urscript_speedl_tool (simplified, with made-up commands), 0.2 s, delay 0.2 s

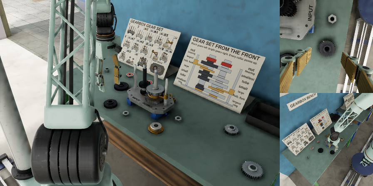R -152 663 1090, 2 100 -1, -69 0 -73, 87. Camera 798, 0 55 83, 100 0 0

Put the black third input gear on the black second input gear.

speedl(in_tool([-0.001, -0.001, 0.116, 0.00, 0.00, 0.00]), a=5)
rq_move(129)
